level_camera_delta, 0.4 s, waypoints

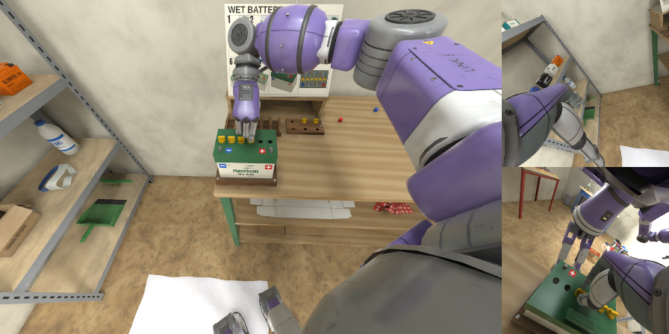R 0 342 370, 0 100 0, -5 0 -100, 5, tips 15 33 124, 15 61 126, 7 44 74, -10 40 66. L -480 274 -14, 0 100 0, 46 0 -89, 96, tips 15 12 123, 21 -106 124, 4 -106 125, -13 -107 122. Base. Head -27 53. Camera 1370, 0 80 60, 100 0 0

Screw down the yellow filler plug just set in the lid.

R500505500500509500495t500505500i500495500m500501500r500500500 L500500500 E500500
